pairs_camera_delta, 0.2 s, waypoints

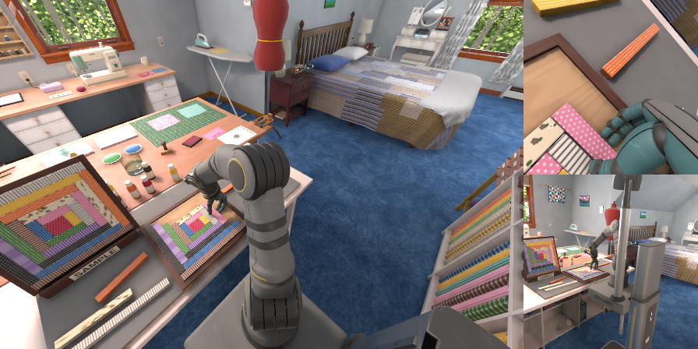R -181 140 764, -29 86 43, 62 -17 76, 26, tips 12 19 104, 20 58 105, 5 58 105. Base. Camera 670, 0 -72 -70

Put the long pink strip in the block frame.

position x=+0 y=+0 z=-1 rotation rx=+0.0 ry=+0.1 rz=+0.0 grip=+3 thumb thumb_x=+0 thumb_y=-1 thumb_z=+0 index index_x=+0 index_y=+3 index_z=+0 middle middle_x=+0 middle_y=+2 middle_z=+0 | base forward=+0 left=+0 turn_left=+0.0
